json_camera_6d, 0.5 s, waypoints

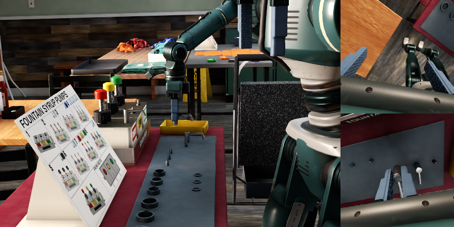R 16 9 1697, 0 97 23, 9 -23 97, 16. L 144 -110 840, 3 97 23, -26 -21 94, 110. Base. Camera 499, -3 -97 -23
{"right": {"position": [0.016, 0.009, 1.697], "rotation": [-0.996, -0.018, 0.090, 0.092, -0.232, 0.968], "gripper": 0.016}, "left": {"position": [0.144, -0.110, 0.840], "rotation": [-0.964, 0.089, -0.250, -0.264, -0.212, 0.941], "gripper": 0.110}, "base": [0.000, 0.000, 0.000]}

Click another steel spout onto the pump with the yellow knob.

{"right": {"position": [-0.077, -0.056, 1.692], "rotation": [-0.997, 0.005, 0.080, 0.076, -0.235, 0.969], "gripper": 0.000}, "left": {"position": [0.144, -0.110, 0.840], "rotation": [-0.964, 0.089, -0.250, -0.264, -0.212, 0.941], "gripper": 0.110}, "base": [0.000, 0.000, 0.000]}
